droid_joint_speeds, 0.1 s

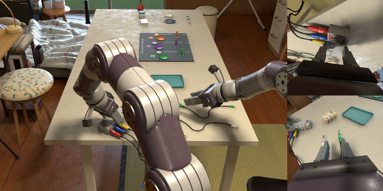R joints -22 66 -1 68 94 33 60, 635 178 831, 39 75 -54, 89 -46 0, 40. L joints 41 40 26 72 46 39 -101, 513 454 796, 45 -20 -87, 41 91 0, 50. Torso joints 590. Camera -361 181 1500, 82 15 -56, 18 -98 0

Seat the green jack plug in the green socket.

[0.10, 0.07, -0.04, -0.09, -0.17, 0.07, 0.12, 0.58, 0.00, 0.00, 0.00, 0.00, 0.00, 0.00, 0.00, 0.58, 0.000]
